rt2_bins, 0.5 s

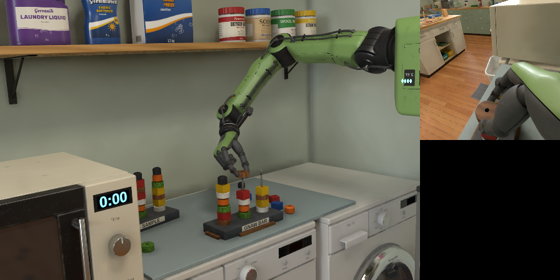R 391 -392 183, -17 58 -80, 96 29 0, 19, tips 14 22 124, 15 68 125, 6 45 62, -10 43 56. Base. Camera 1114 745 508, -47 -86 -17, -87 49 -5

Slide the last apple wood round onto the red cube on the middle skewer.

0 127 128 107 128 128 93 243 128 128 128 128 128 128 128 128 128 128 128 128 128 128 128
